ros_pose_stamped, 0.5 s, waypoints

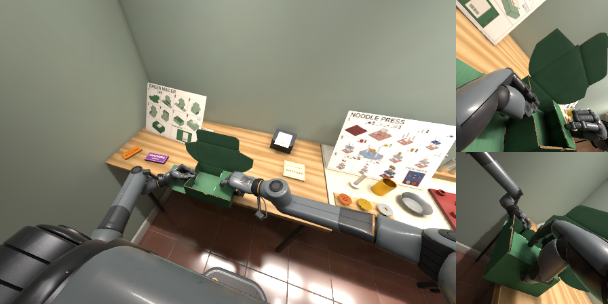R 439 119 877, 16 43 -89, 18 87 45, 31, tips 16 13 123, 26 78 125, 6 44 74, -13 40 67. L 461 300 863, 3 -100 2, -99 -3 16, 0, tips 15 -43 122, 24 -48 124, 6 -45 64, -14 -43 57. Head 18 47. Camera 124 23 1453, 65 21 -73, 31 -95 0
right_pose: {position: {x: 0.4388, y: 0.1190, z: 0.8767}, orientation: {x: 0.105, y: 0.966, z: 0.228, w: 0.059}}
right_gripper: {position: 0.0313}
right_thumb: {thumb_x: 0.0161, thumb_y: 0.0130, thumb_z: 0.1234}
right_index: {index_x: 0.0264, index_y: 0.0778, index_z: 0.1249}
right_middle: {middle_x: 0.0056, middle_y: 0.0439, middle_z: 0.0745}
right_ring: {ring_x: -0.0131, ring_y: 0.0401, ring_z: 0.0668}
left_pose: {position: {x: 0.4607, y: 0.2996, z: 0.8632}, orientation: {x: 0.541, y: -0.444, z: 0.471, w: 0.537}}
left_gripper: {position: 0.0000}
left_thumb: {thumb_x: 0.0152, thumb_y: -0.0426, thumb_z: 0.1225}
left_index: {index_x: 0.0236, index_y: -0.0480, index_z: 0.1240}
left_middle: {middle_x: 0.0056, middle_y: -0.0450, middle_z: 0.0641}
left_ring: {ring_x: -0.0136, ring_y: -0.0430, ring_z: 0.0565}
head: {pan: 0.312, tilt: 0.820}

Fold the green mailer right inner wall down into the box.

right_pose: {position: {x: 0.4380, y: 0.1192, z: 0.8676}, orientation: {x: 0.101, y: 0.983, z: 0.141, w: 0.052}}
right_gripper: {position: 0.0116}
right_thumb: {thumb_x: 0.0171, thumb_y: 0.0221, thumb_z: 0.1224}
right_index: {index_x: 0.0264, index_y: 0.0722, index_z: 0.1239}
right_middle: {middle_x: 0.0056, middle_y: 0.0439, middle_z: 0.0721}
right_ring: {ring_x: -0.0131, ring_y: 0.0401, ring_z: 0.0644}
left_pose: {position: {x: 0.4601, y: 0.3007, z: 0.8580}, orientation: {x: 0.542, y: -0.442, z: 0.471, w: 0.538}}
left_thumb: {thumb_x: 0.0212, thumb_y: -0.0696, thumb_z: 0.1089}
left_index: {index_x: 0.0216, index_y: -0.0207, index_z: 0.1073}
left_middle: {middle_x: 0.0056, middle_y: -0.0450, middle_z: 0.0631}
left_ring: {ring_x: -0.0135, ring_y: -0.0431, ring_z: 0.0566}
